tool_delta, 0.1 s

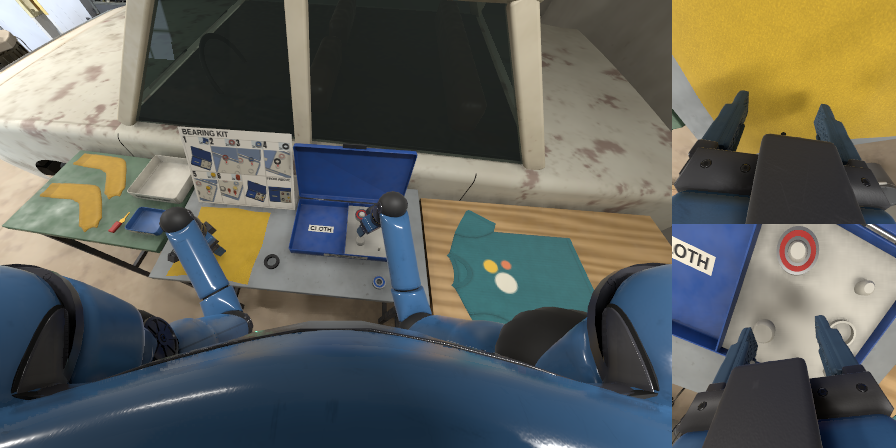R 119 700 387, -12 96 23, 87 -1 49, 69. L -441 729 336, -10 98 15, 79 17 -59, 78. Base. Head 0 60. Camera 793, 0 87 50, 100 0 0

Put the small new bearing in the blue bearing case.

R454483486500497500500 L500500500 B500500500
